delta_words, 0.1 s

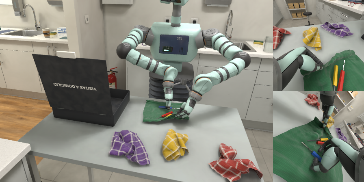R 188 592 1023, 1 100 0, -20 0 -98, 13, tips 14 21 91, 15 58 92, 5 36 60. L 207 555 888, -58 76 29, 8 -31 95, 0, tips 8 -35 105, 14 -42 105, 5 -38 53. Base. Camera 598, 0 43 90, 100 -1 0

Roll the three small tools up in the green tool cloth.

R right 0 open 1t500500500i500501500m500500503 L right 0t506485494i503514494m500500500 B500500500
